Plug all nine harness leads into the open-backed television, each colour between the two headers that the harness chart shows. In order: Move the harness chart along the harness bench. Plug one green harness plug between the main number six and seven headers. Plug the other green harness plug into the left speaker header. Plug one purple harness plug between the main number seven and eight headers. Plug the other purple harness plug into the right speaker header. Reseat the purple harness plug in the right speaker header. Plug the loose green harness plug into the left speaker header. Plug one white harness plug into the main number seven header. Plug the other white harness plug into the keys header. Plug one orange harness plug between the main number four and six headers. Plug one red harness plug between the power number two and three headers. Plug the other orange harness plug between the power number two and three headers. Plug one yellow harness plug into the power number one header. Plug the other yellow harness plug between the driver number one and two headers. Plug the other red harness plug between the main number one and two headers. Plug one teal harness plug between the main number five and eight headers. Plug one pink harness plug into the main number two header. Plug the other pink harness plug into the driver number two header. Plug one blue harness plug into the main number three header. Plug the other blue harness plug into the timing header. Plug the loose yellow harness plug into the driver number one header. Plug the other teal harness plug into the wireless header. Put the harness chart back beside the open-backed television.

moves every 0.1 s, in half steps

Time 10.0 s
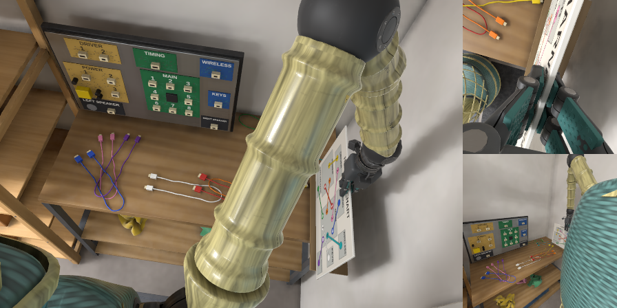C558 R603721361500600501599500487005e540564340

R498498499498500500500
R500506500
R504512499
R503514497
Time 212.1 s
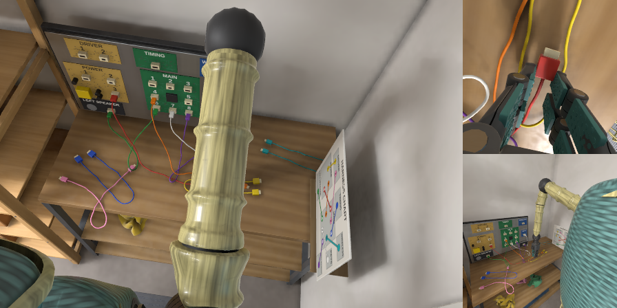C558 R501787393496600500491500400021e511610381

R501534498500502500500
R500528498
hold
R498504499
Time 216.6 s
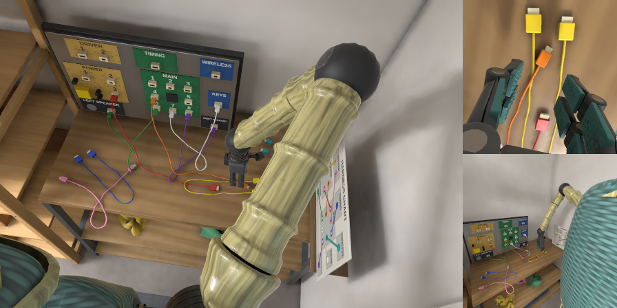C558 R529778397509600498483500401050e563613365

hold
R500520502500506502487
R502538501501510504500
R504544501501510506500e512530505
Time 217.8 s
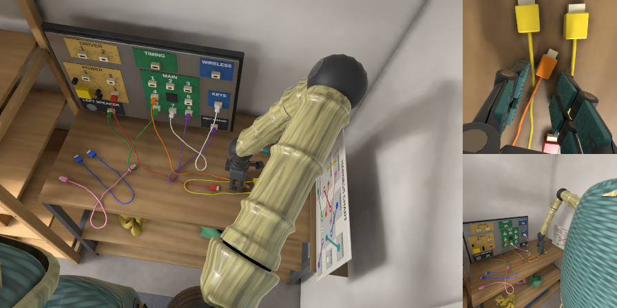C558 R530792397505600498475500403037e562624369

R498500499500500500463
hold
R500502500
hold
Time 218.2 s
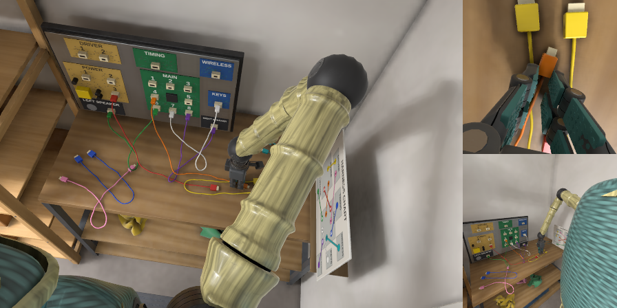C558 R530791397505600498475499403015e563624369

hold
hold
hold
hold
R500486500
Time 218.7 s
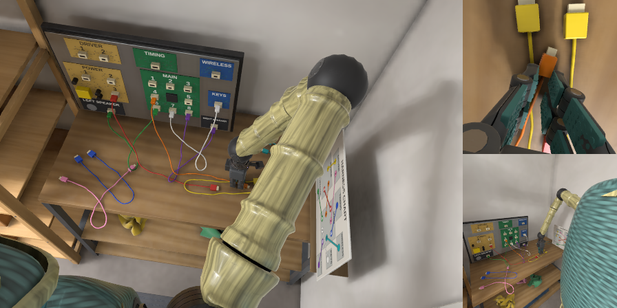C558 R530791397505600498475499403015e563624369

R498466499
R487444491500496500500e510450473
R473430482500488500500e507438470
R449424467500478500500e492430473
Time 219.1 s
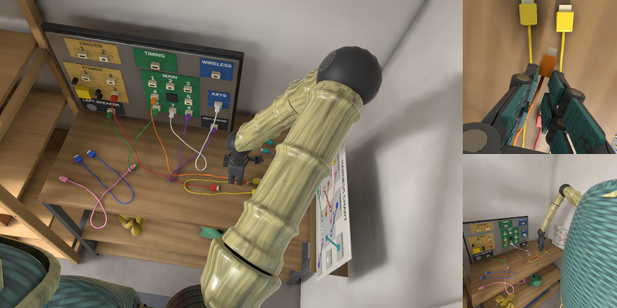C558 R526778395504600499481500402015e564614365

R428424455500468500500e475428479
R416430456500464500500e465430484
R411432462500462500500e462436486
R405440473498462500500e455448494
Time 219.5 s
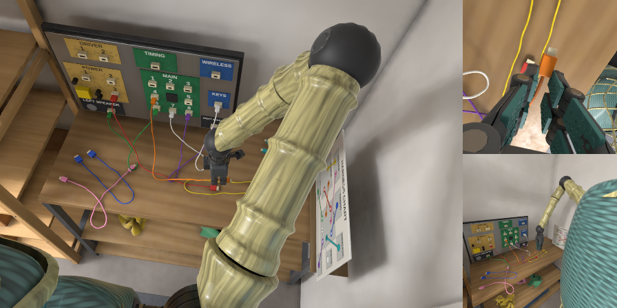C558 R511764387504600501505501400015e556600362

R400446487498462500500e449456500
R391452499498462500500e444466507
R385456509500462500500e441472510
R386460513500464502500e441478510
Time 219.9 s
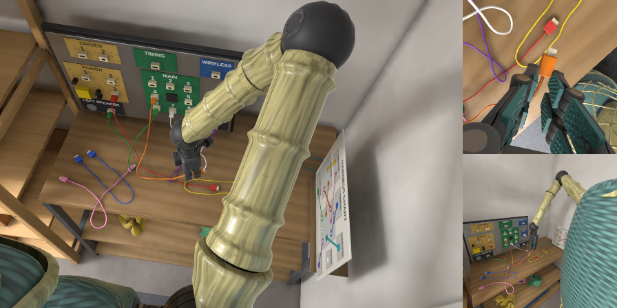C558 R485752386504600502536500407015e543593364

R386460515500464502500e445482509
R385458517500462502500e447486511
R387458517500462500500e449490510
R387460517502464500500e451494510
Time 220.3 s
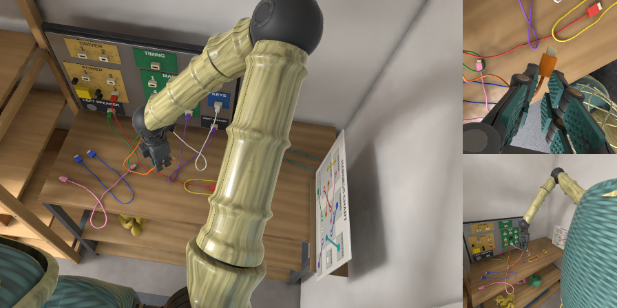C558 R460742390504600503561501420015e530590367

R387462519502464501500e451498510
R391464528500462502500e451502512
R399466541500462500500e461510516
R409472557502464500500e466522520
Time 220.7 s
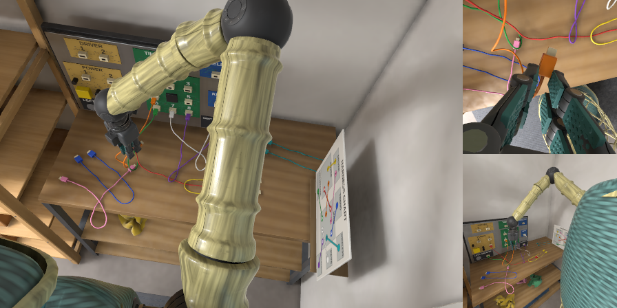C558 R437734397503600505580501441015e518591370

R416476569502464500500e468528522
R423480582502462500500e469534524
R428482593502462500500e469538524
R431484599502464500500e465544525
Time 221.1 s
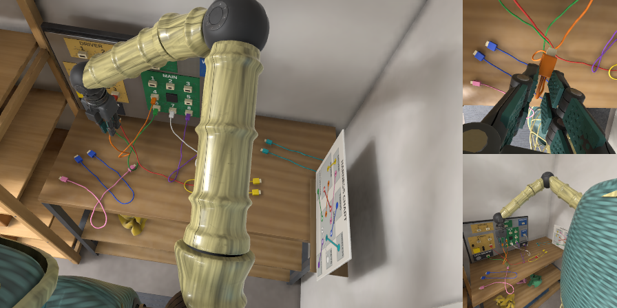C558 R421729415502600506594500465015e510600376

R435488600504464499500e463546525
R445490599504468499500e464544523
R459496596504476499500e466544520
R480506591502486501500e477542518
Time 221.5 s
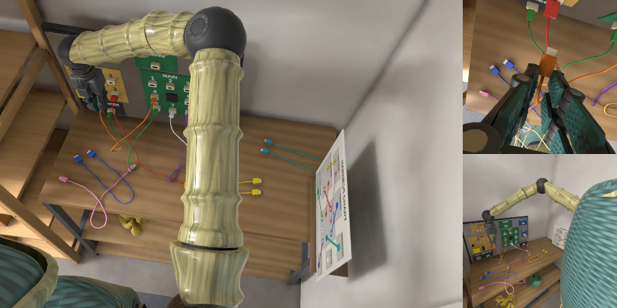C558 R410727436502600507599499486015e502611382

R501516582e487538515
R509522564e493532512
R508528541e492524508
R503520520e495510503
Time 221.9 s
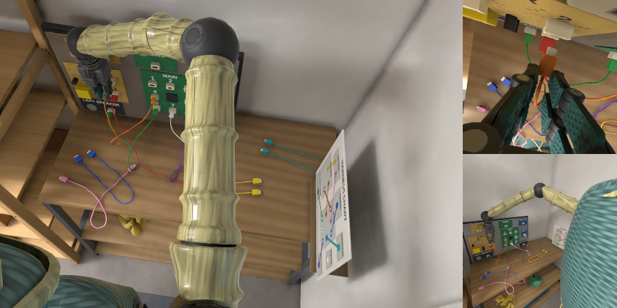C558 R411732449501600507599500487015e499619385

Re500500500
R502500500502500500500
R502500500
hold
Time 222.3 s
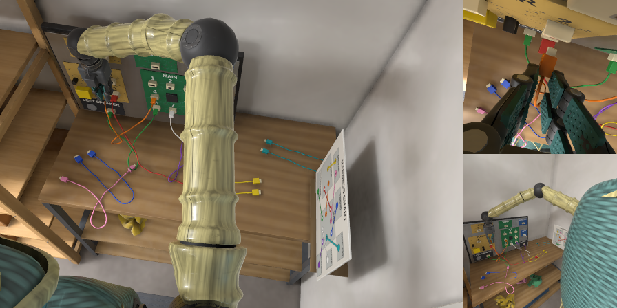C558 R411732449501600508599500487015e499620385

hold
R500504500
hold
hold
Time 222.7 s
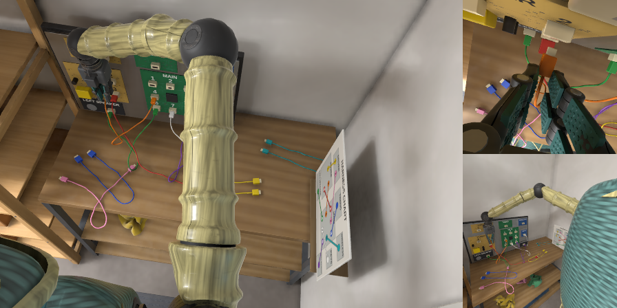C558 R411732449501600508599500487015e499620385

hold
R498502500
hold
R500498502
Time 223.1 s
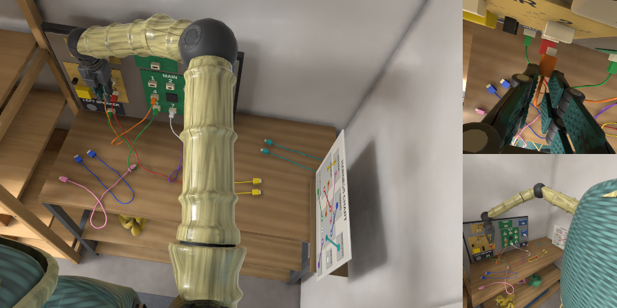C558 R411732449501600508599500487015e499620385

R501492506502500500500
R500492508
R500498508
R500504508
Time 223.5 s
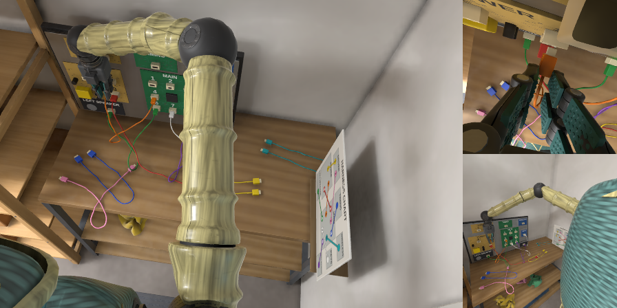C558 R411731451501600509599500487015e498620385

R500508508
R501506504
R503506503
hold
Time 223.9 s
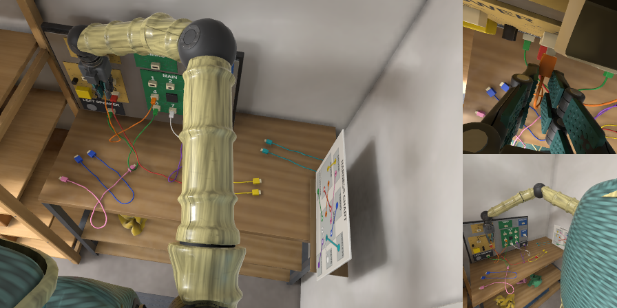C558 R411731451501600509599500487015e498620385

R497504505
hold
R499504506502500500500
R500502510506500499500
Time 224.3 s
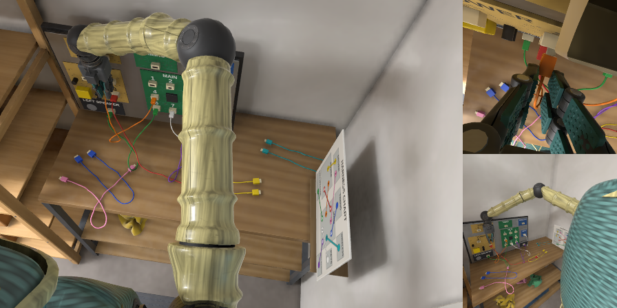C558 R411731451502600509599499487015e497620385

R501500514508500498500
R501500514
R501502514506498501500e506500501
R501504514e506500501
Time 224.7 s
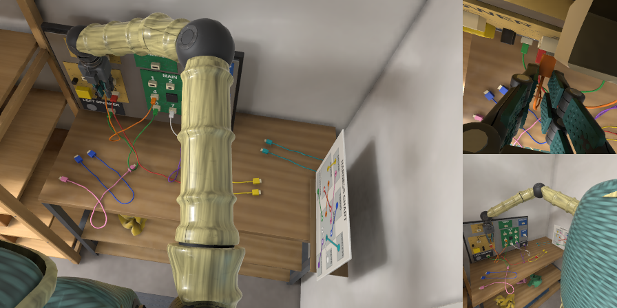C558 R411731453503599512599499487015e497620385

R501502514
R500500510
hold
hold
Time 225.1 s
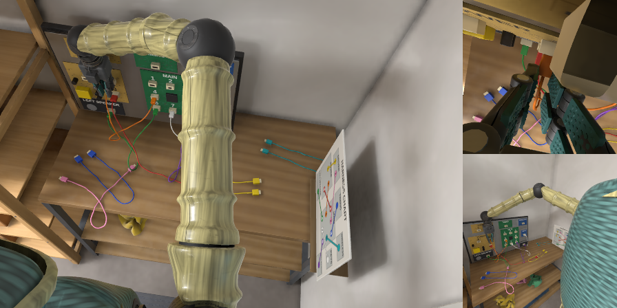C558 R411731453502599512599499487015e497620385

R499502502
R500502498
hold
R500500498
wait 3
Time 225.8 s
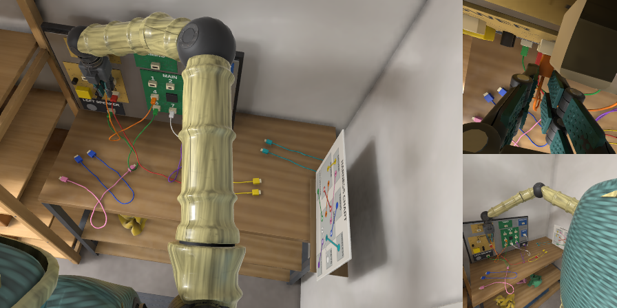C558 R411731453502599513599500487015e498619385

R498500500500500500512
hold
hold
hold
hold
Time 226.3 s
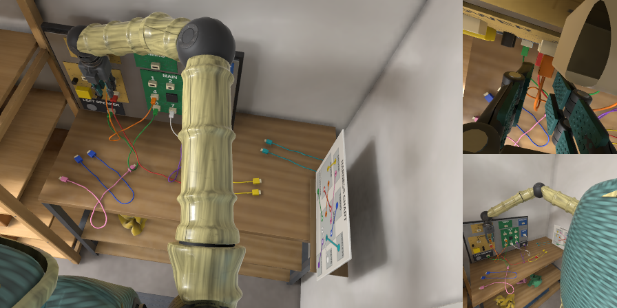C558 R411731453502599513599500487027e497619385

R500494492
R498484482
R495476468
R492474450e513462487
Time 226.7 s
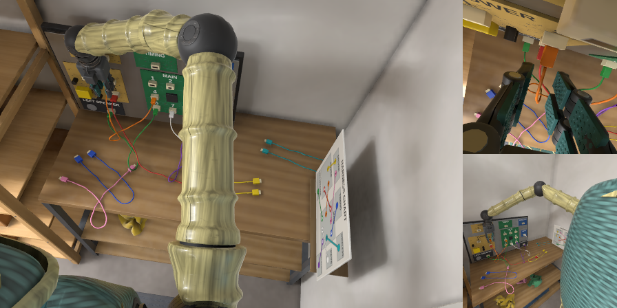C558 R411729451502599513599500487027e498615383

R494480423500502500500e518454481
R504494404500506500503e522448478
R542508416498514500500e538454479
R579518442496522501505e561464481
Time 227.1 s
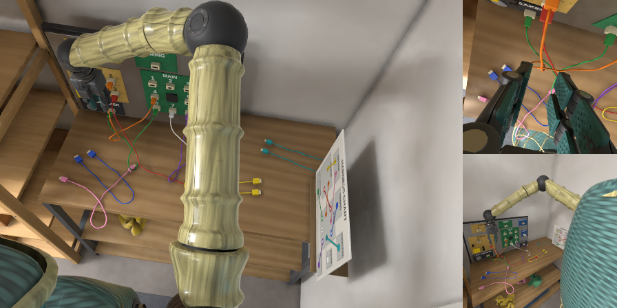C558 R414726432502599514598500482030e503606379

R606528460497528503500e578476481
R618532468497532503500e586482482
R620534469497532503503e584484480
R616532470496532501505e579488479
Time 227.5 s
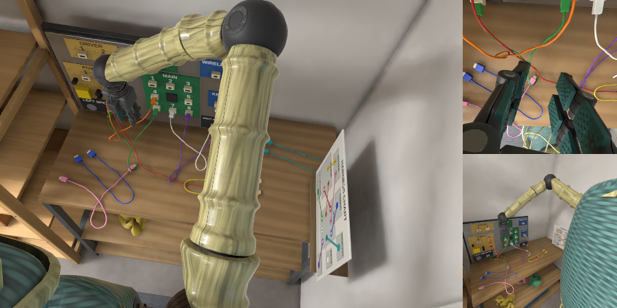C558 R435731425503599512593502463035e521601375

R616532470496532501500e580488475
R616532470496532501503e578490473
R621532471498532500500e579492471
R618530470498532500503e579494469
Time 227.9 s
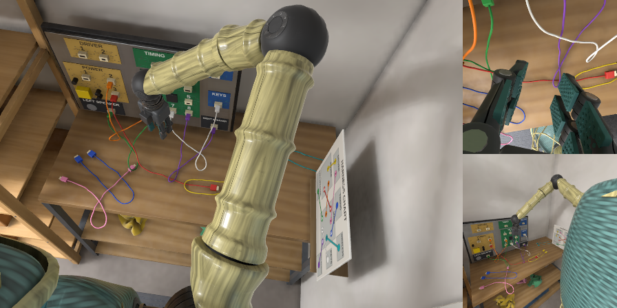C558 R463738418504600509580502440041e538600370

R618530468498532500500e576496465
R616530470498532499500e576498464
R616532470498530499500e576502464
R616532470498532500505e575502460
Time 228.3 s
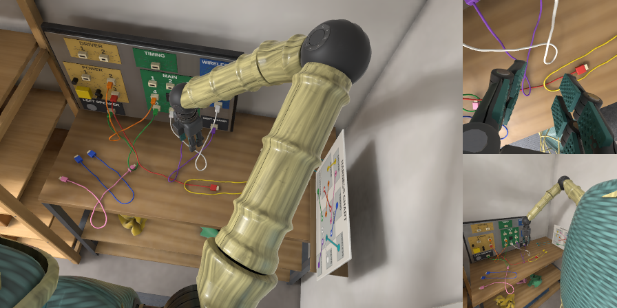C558 R489745411505600506563502423044e555600363

R616532470498532499500e574504458
R616532470498532499500e574508456
R609540472500530498503e565512462
R601554476500532498505e553520473
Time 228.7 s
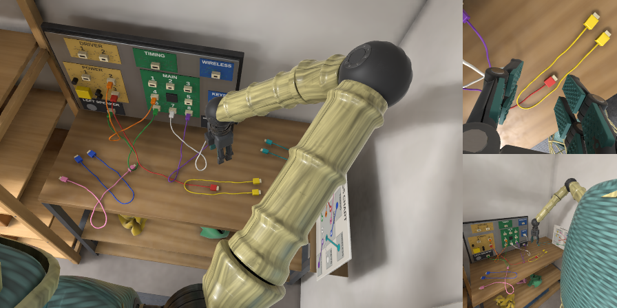C558 R514752405505600504543501410052e571603354

R586574482500532498500e534534494
R573590487500528498500e522544507
R571590487500522498500e520546508
R571578485500514498500e525540500
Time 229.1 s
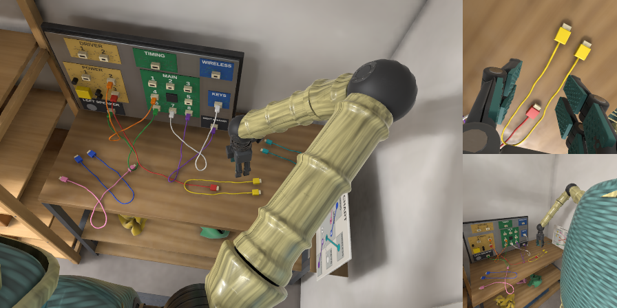C558 R532770402507600502523500403054e577613355

R560556486
R544536487
R521516493
hold
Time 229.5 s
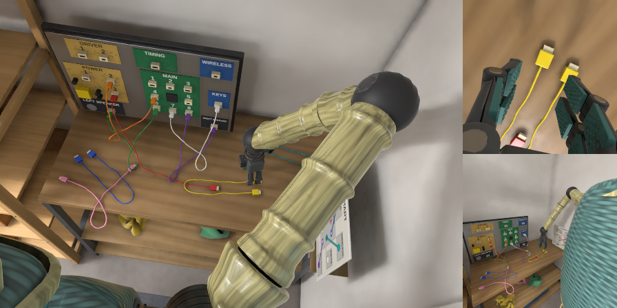C558 R542778399507600501521500402054e581619354

hold
hold
hold
hold
R498520500500508498481
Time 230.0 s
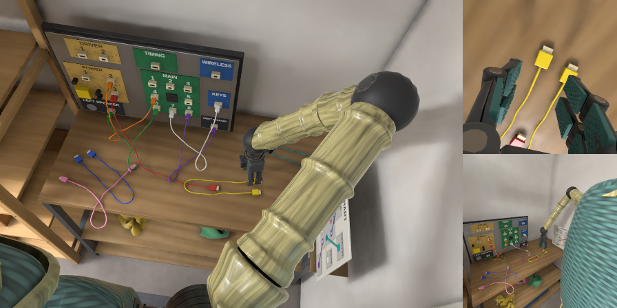C558 R542778399507600502521500402054e581618354

R497540503501512496500e479520525
R497548505501514494500e474526531
R497544505501512496500
R498534500
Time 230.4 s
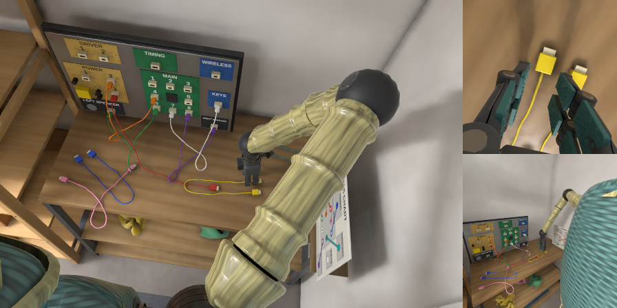C558 R541787400511599501512499401035e575624361

R500524498502502500500
R498520500
R498520500
R500514498
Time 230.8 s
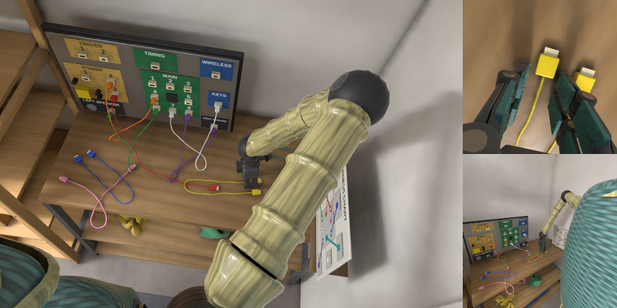C558 R541792400511599501511500401035e573628364

R500504498500500500500
hold
R498504500500500500465
hold
